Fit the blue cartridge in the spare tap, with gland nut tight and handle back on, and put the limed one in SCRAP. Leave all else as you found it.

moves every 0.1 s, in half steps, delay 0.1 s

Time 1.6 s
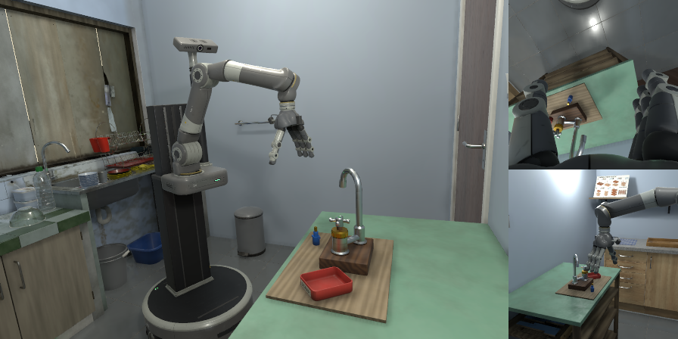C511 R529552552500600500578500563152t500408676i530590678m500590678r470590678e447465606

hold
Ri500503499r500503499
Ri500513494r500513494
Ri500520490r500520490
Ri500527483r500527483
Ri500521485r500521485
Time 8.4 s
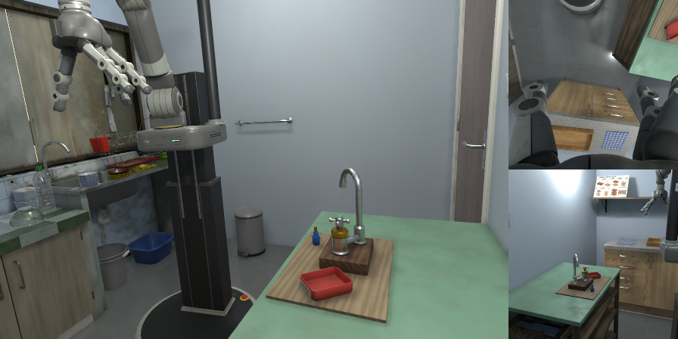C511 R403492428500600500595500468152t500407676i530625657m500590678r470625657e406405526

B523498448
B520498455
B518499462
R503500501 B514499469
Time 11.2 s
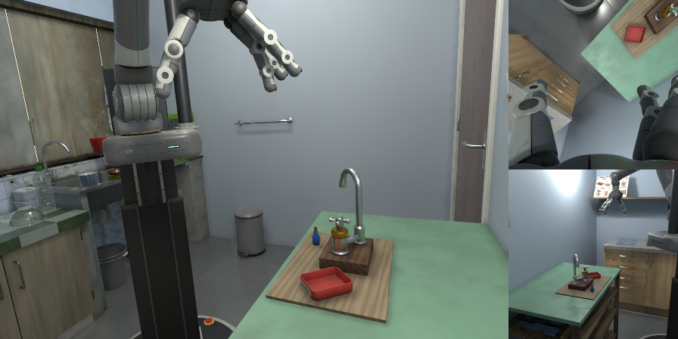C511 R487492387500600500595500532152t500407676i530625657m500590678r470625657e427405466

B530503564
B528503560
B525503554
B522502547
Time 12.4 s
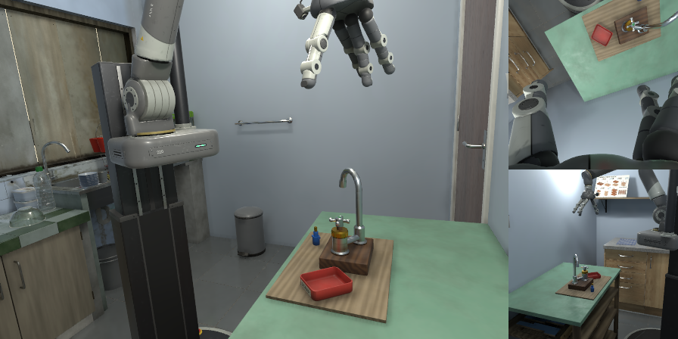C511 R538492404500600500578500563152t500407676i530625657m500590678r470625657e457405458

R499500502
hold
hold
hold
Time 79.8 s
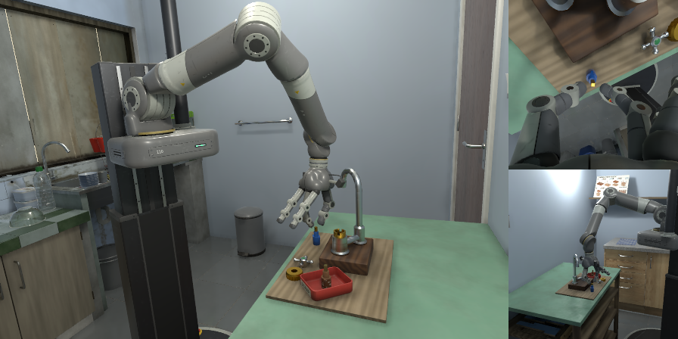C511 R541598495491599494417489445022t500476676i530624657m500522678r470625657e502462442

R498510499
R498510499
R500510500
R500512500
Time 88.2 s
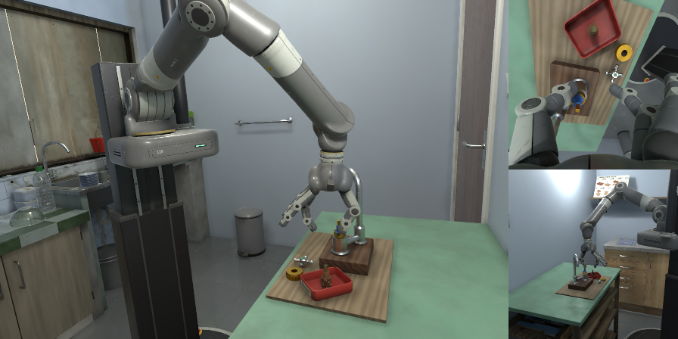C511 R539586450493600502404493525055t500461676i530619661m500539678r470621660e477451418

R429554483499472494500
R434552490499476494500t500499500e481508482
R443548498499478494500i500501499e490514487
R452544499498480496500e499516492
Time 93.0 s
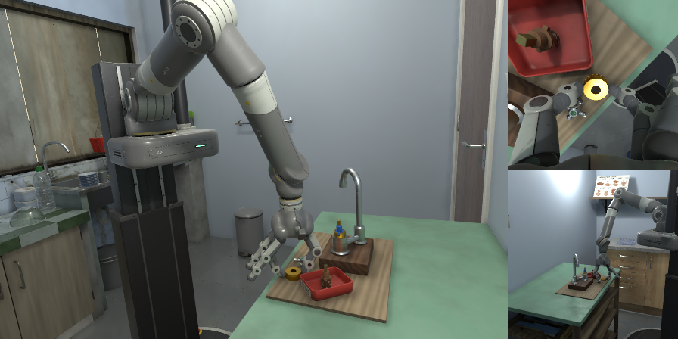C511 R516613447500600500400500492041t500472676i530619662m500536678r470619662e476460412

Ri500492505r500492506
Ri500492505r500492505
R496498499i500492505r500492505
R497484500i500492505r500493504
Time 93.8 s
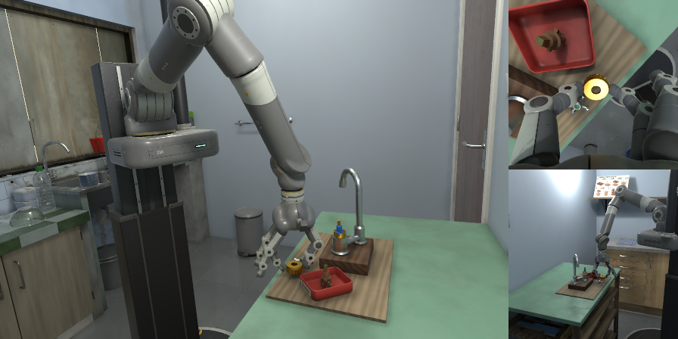C511 R518606446500600499400500492040t500472676i530599674m500536678r470600674e474455413

R562432503502496501500
R565430509
R567432518500498500500
R567436526500498500500
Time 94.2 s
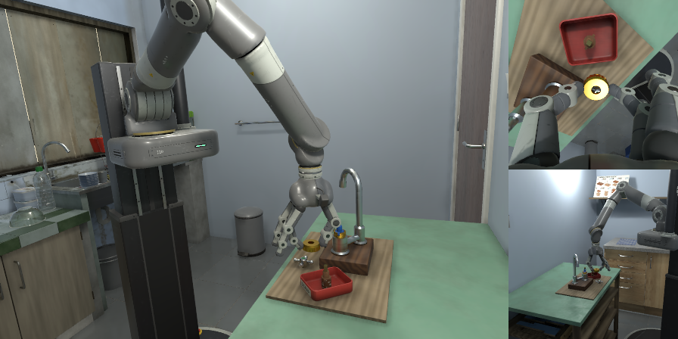C511 R531591447499600500401499490040t500472676i530595676m500536678r470595676e473448416

R565442534500498500500
R561450542500498500500
R554468541500498500500e528504523
R542498534500498500500e530520514
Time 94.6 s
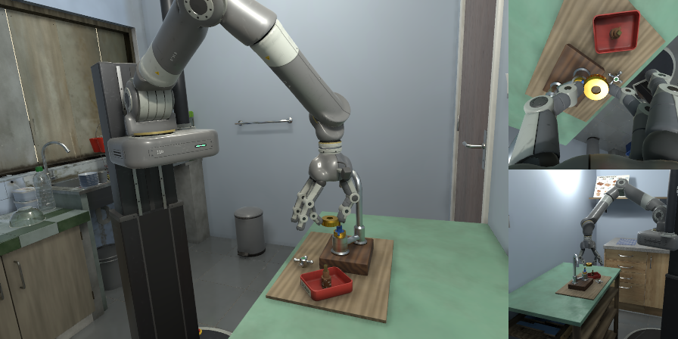C511 R545578455499600500401499488040t500472676i530595677m500536678r470595676e478445422

R525520520
R508526509
R500520503
hold
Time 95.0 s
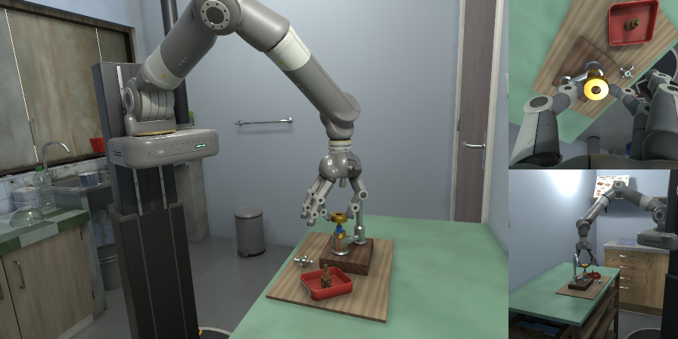C511 R552580460499600500401499488040t500472676i530595677m500536678r470595676e484449425

hold
hold
R500500500
R500502500
R503506500
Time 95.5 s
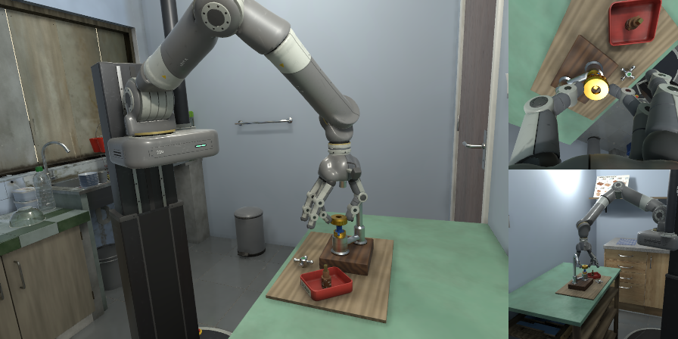C511 R551581460499600500401499488040t500472676i530595677m500536678r470595676e484450425

R503510500
R500510500
R500510500
R500510500
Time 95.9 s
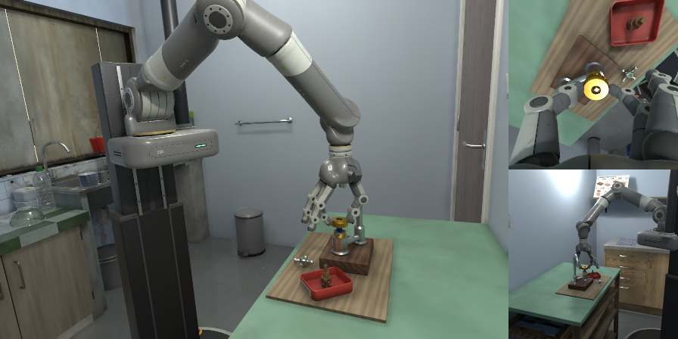C511 R552583460499600500401499488040t500472676i530595677m500536678r470595676e485451425

R500510500
R500510500
R498510499
R497510500
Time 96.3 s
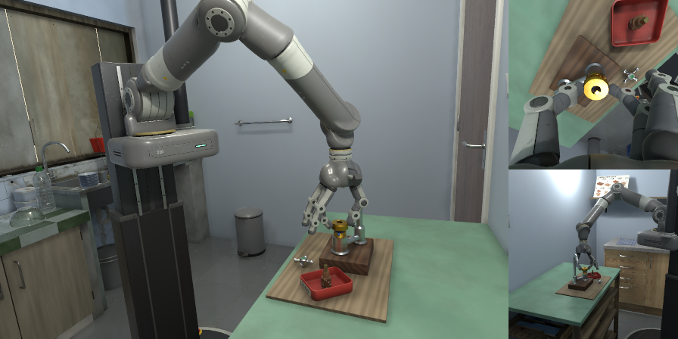C511 R552586460499600500401499488040t500472676i530595677m500536678r470595676e486453425

R499508502
R500508500
R500510500
R500510500
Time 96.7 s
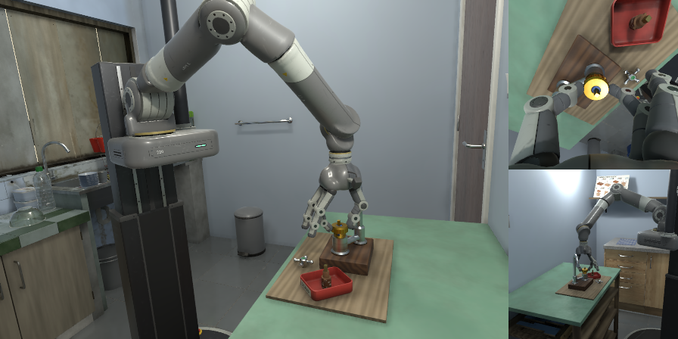C511 R552588460499600500401499488040t500472676i530595677m500536678r470595676e487454425

R500508500
hold
hold
R498504499500508500500
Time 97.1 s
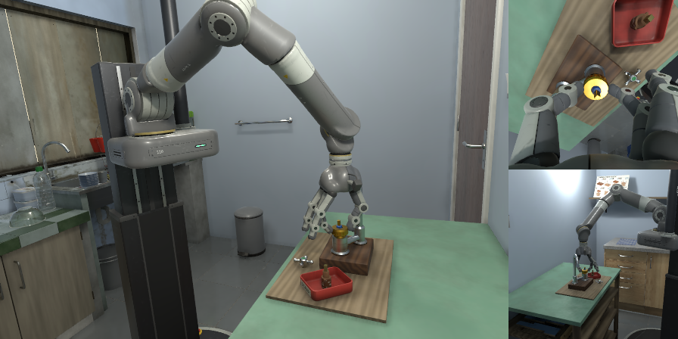C511 R552589460499600500401499488040t500472676i530595677m500535678r470595676e487455425

R498502499500522500500
R498502499500540500500
R498504499500556500500
R497504497500564500500
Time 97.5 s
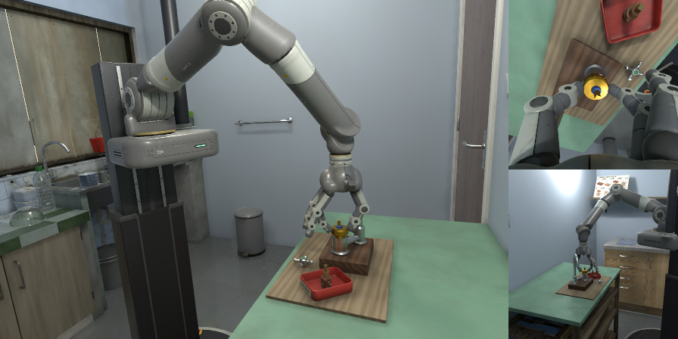C511 R552589460499600500401499510040t500472676i530595677m500535678r470595676e487454425

R497502497500566500500
R497502497500566500500
R497504497500564500500
R497502497500564500500
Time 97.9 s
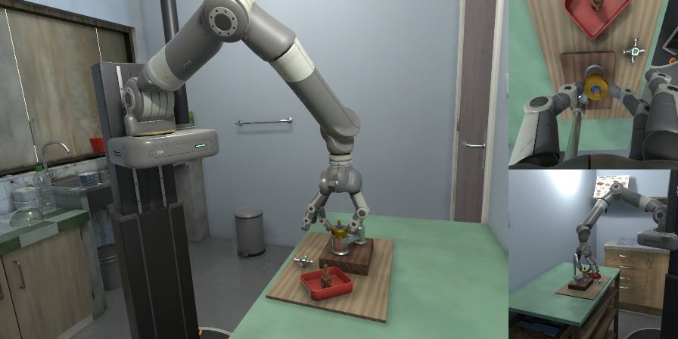C511 R552589459499600500418499557040t500472676i530595677m500535678r470595676e488453427

R496502499500566500500
R496504499500566500500
R496502499500566500500
R496502499500566500500
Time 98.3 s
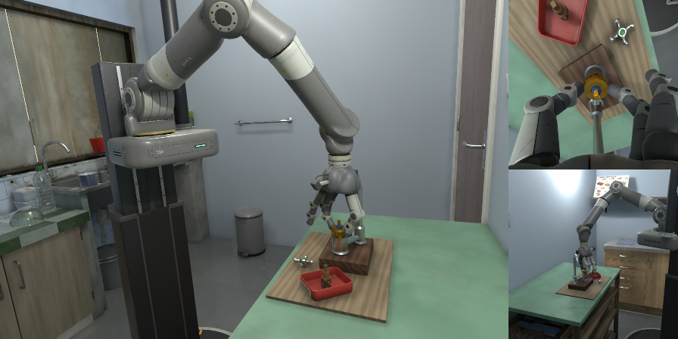C511 R551589459499600501455499589040t500472676i530595677m500535678r470595676e488450429

R496504499500566500500
R497502500500564500500
R496502502500566500500
R496502502500562500500
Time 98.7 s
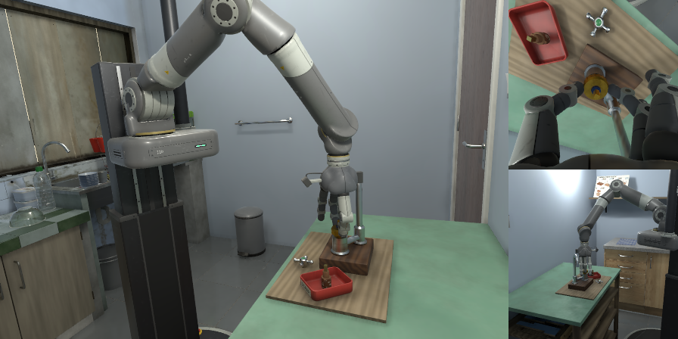C511 R550589459500600501504499600040t500472676i530595677m500535678r470595676e489448432

R497502500500536500500
R499502502500512500500
hold
hold
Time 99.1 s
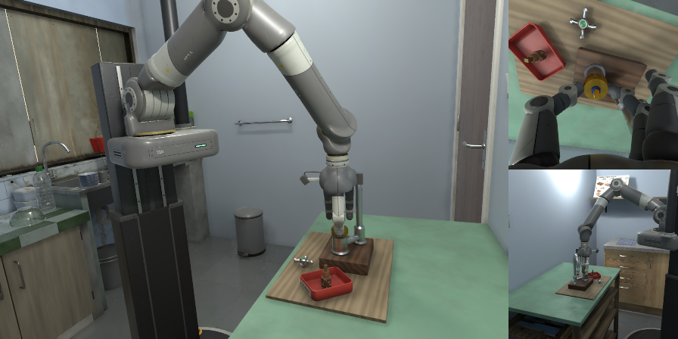C511 R550589459501600501527499596040t500472676i530595677m500535678r470595676e489446434

R500506503t500507498m500491498
R502508504500498500500t500502500m500497500
R502508507t500499500m500501500
R502510507500492500500t500498500m500502500e504512495
R502508507500456500500t500498499m500504500e499520482
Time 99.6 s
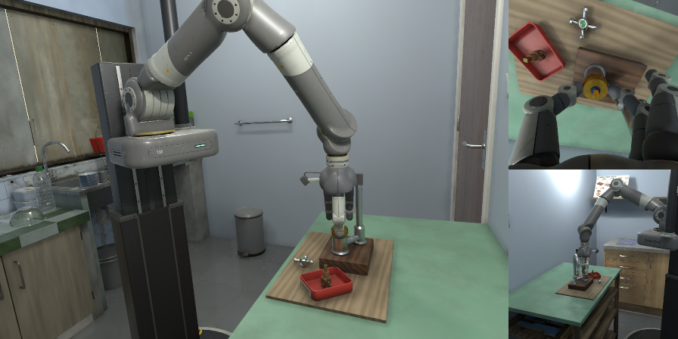C511 R550590459501600501526499596042t500470677i530595677m500536678r470595676e490447434

R502502504500420500500t500498499m500504500e495520478
R502500501500406500500m500501500
R502500501500402500500m500498500
R502498501500402500500m500496500
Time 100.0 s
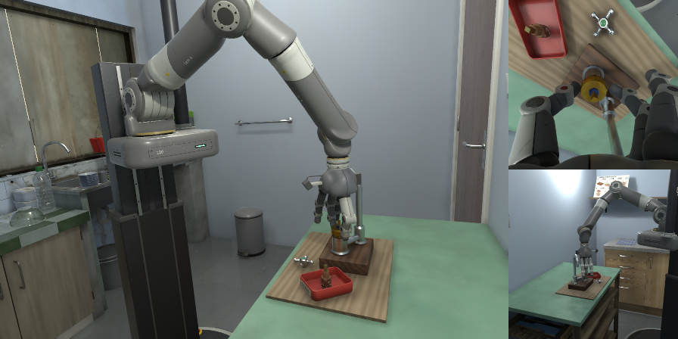C511 R550591460500600501476499597050t500466676i530595677m500539678r470595676e489450430

R500498500500404500500m500497500
R499500502500404500500
R500502500500404500500t500502500e494516482
R499500502500404500500e488530467
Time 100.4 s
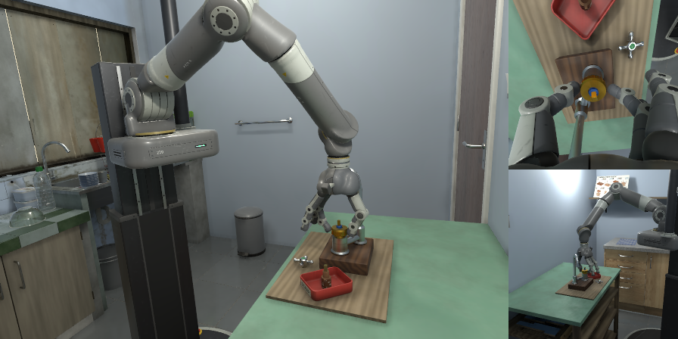C511 R551591460499600500416499554047t500465676i530595677m500536678r470595676e488452428

R499500502500404500500e486532466
R500500500500412500500
R499500502500446500500
R499500502500482500500t500503499
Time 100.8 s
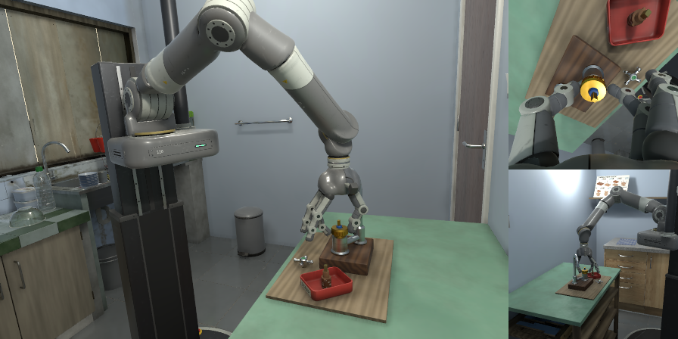C511 R551591460499600500401499485047t500465676i530595677m500536678r470595676e486458422

hold
hold
Rt500502500i500530480m500497501r500530480
R500498500500502500500t500501500m500496501
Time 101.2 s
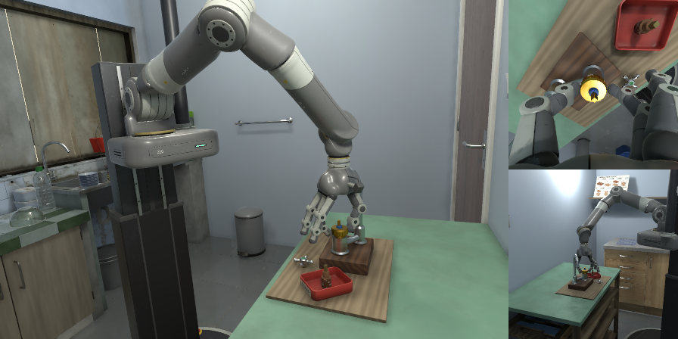C511 R551591460499600500403499476046t500466676i530595677m500536678r470595676e486458422

Rm500495500
R500498500500508500500t500504499i500507494m500496499r500507494
R500498500500544500500t500510497i500497503m500488496r500497503e497500497
R500500500500580500500t500516495i500493506m500480493r500493506
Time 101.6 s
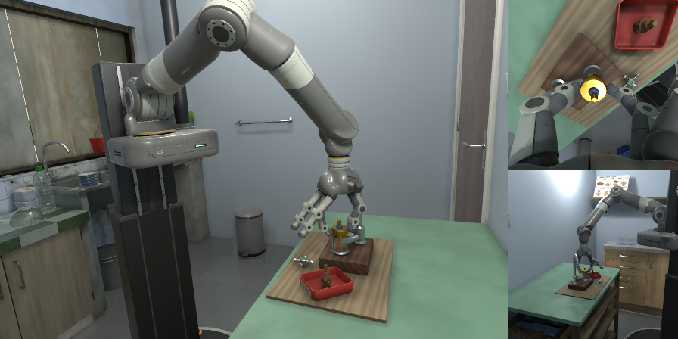C511 R551591460499600500402499480043t500466676i530624658m500532678r470624658e486458422

R497500500500594500500t500515496i500492506m500481494r500492506e514466534
R497498500500598500500t500516496i500492506m500480494r500492506e526436570
R499498502500602500500i500492506m500480494r500492506e529434585
R499498502500602500500i500492505r500492505e522452572
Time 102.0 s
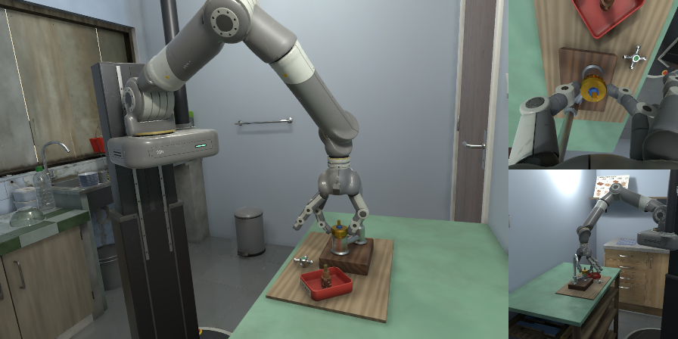C511 R551591460499600501411499546040t500468676i530615664m500531677r470615664e489451430

R499498502500602500500t500515496i500492505r500492505
R499498502500604500500i500492505m500482495r500492505
R499498502500604500500t500514496i500492505r500492505
R499498502500604500500i500492504m500483495r500492504
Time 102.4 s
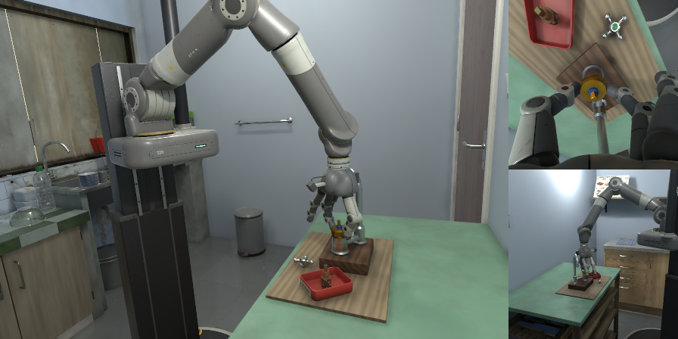C511 R551591460500600501472499596040t500468676i530606671m500531677r470606671e493444442

R499498502500578500500t500513497i500494503m500484496r500494503
R499498502500534500500i500495502r500495502
Ri500496502r500496502
Rt500512497m500485496
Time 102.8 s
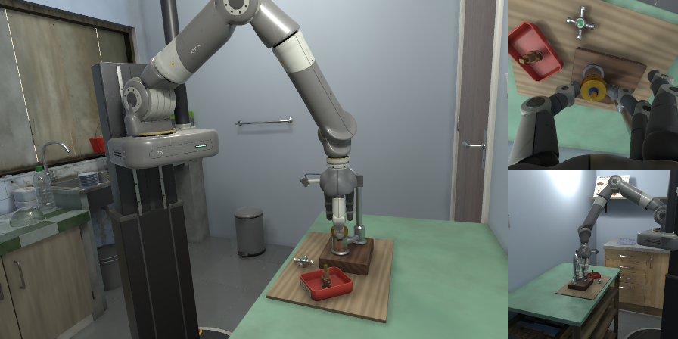C511 R551591460501600501528499596040t500468676i530597675m500531678r470597675e494441447

Rt500510497m500487496
Rt500505499i500500499m500494499r500501500
Rt500499500i500501499m500500501r500501499
R500498503500468500500t500499500m500502500
R499500502500424500500t500498500m500503500
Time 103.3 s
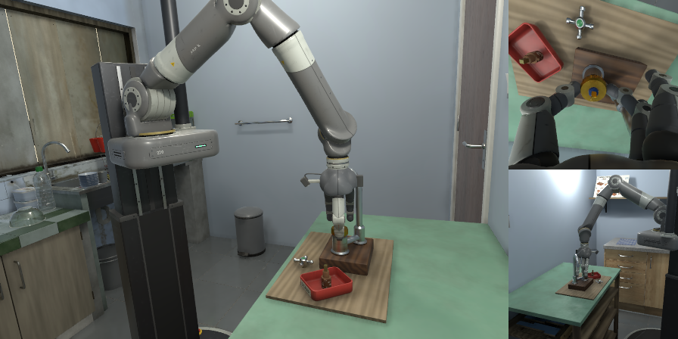C511 R551591460501600501528499596042t500467676i530595676m500532678r470596676e494441447

R500500500500400500500t500498500i500501500
R503500500500396500500
R502500501500398500500
R500500500500398500500t500498500i500503499r500504498
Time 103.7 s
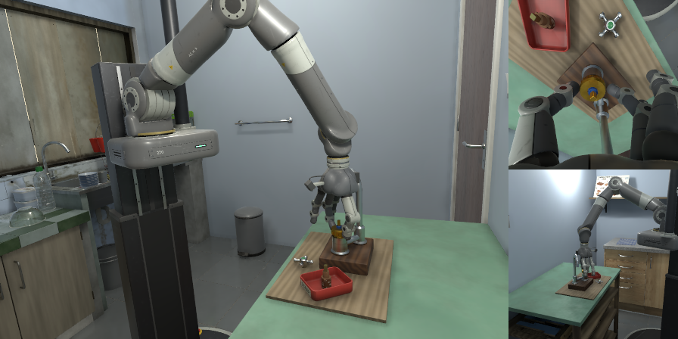C511 R551591460500600501461499592048t500464676i530596675m500535678r470596675e493444441

R498500499500398500500
R498500499500398500500i500508496r500509496e489520466
R500500500500400500500i500516490r500513493e481538444
R500500500500402500500i500516490r500516490e474558427
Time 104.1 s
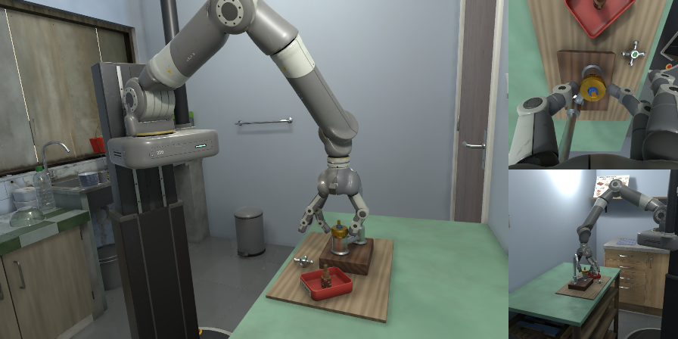C511 R551591460499600500407499536049t500462676i530600674m500535678r470601673e491448434

R501500498500414500500i500516489r500516489e477550443
R501500498501450498500i500511491r500513491
Ri500507494r500508493
R499500502500500500500i500504496r500504497
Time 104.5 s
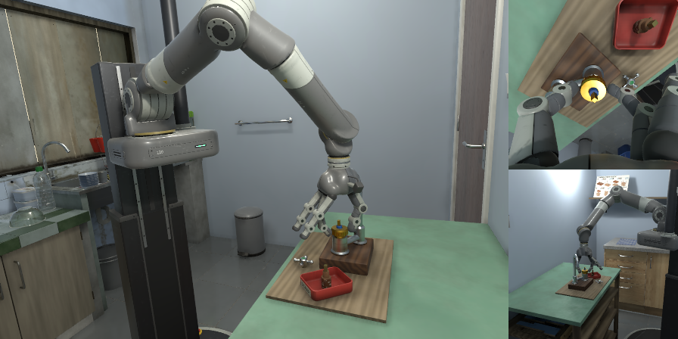C511 R551591460499600500403499476049t500462676i530620661m500535678r470620661e486457423

Ri500503498r500503497
Rt500505500m500495500r500504496
Rt500506498i500499501m500492498r500503498
Rt500519495i500495504m500474492r500499500
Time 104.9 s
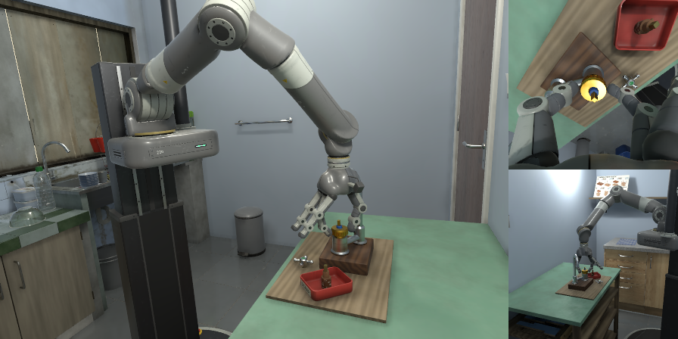C511 R551591460499600500403499476048t500463676i530625657m500534678r470621660e486457423

R499500502500502500500t500529490i500493506m500458482r500496503
R499500502500512500500t500522493i500492506m500467487r500492506
R499500502500546500500i500492506m500468488r500492506e506488512
R499500502500582500500t500518495i500492506m500474491r500492506e517462542
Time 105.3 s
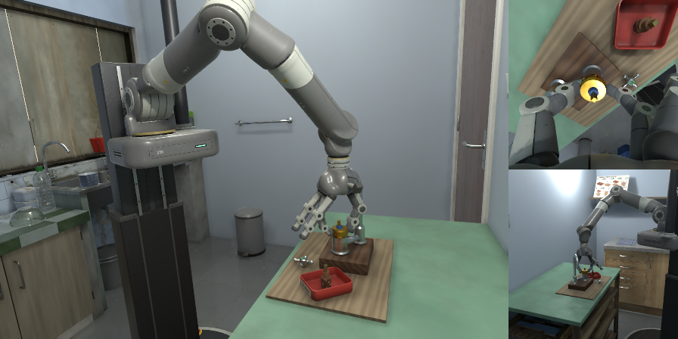C511 R551591460499600500402499480039t500467675i530618663m500530677r470618662e486457423

R499500502500596500500t500516495i500492505m500476492r500492505e528442571
R499500502500600500500t500515496i500492505m500478493r500492505e524450568
R500500500500602500500t500514496i500492505m500479494r500492505
R500498500500600500500i500492505r500492505
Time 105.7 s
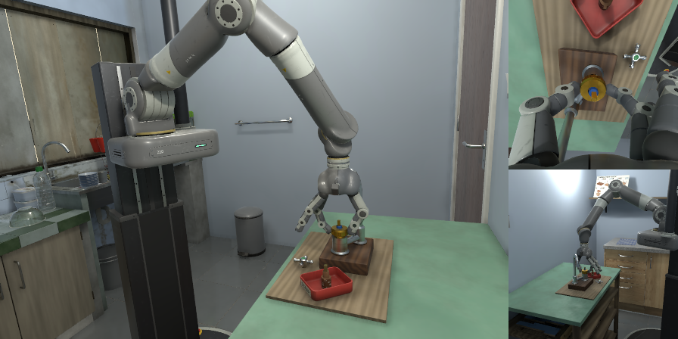C511 R551591460500600501412499548040t500467675i530608670m500530677r470608669e491447435

R500500500500600500500i500492504r500492504
R499500502500602500500m500479494r500494503
R499500502500602500500t500513497i500496502m500480494r500495502
R499500502502604501500i500496502r500496502
